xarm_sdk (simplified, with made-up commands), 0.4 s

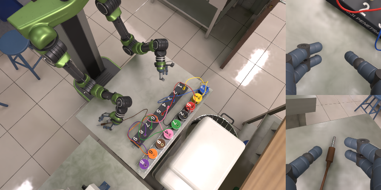R 487 -320 39, -49 -64 -59, -87 37 32, 36, tips 0 -27 146, 12 26 147, -12 26 147. L 586 185 94, 35 -2 -94, 41 -89 18, 36, tips 0 27 145, 12 -26 147, -12 -26 147. Base. Camera 855 -362 1369, -21 26 -94, 76 65 1
right.set_servo_cartesian([486.7, -320.1, 38.9, 151.3, -47.7, -90.8])
right.set_gripper_position(243)
right.move_thumb(0.0, -27.2, 145.5)
right.move_index(11.5, 25.8, 146.5)
right.move_middle(-11.5, 26.0, 146.7)
left.set_servo_cartesian([586.3, 185.1, 93.5, 169.3, -17.9, 28.3])
left.set_gripper_position(244)
left.move_thumb(0.0, 27.2, 145.3)
left.move_index(11.5, -26.0, 146.7)
left.move_middle(-11.5, -26.3, 146.6)
base.move(0.0, 0.0, 0.0)

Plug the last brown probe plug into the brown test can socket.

right.set_servo_cartesian([488.2, -318.2, 16.5, 150.1, -48.3, -89.9])
right.set_gripper_position(150)
right.move_thumb(0.0, -19.1, 145.5)
right.move_index(11.5, 17.9, 146.5)
right.move_middle(-11.5, 18.1, 146.7)
left.set_servo_cartesian([586.3, 185.1, 93.4, 169.3, -17.9, 28.2])
left.set_gripper_position(245)
left.move_index(11.5, -25.9, 146.8)
left.move_middle(-11.5, -26.2, 147.0)
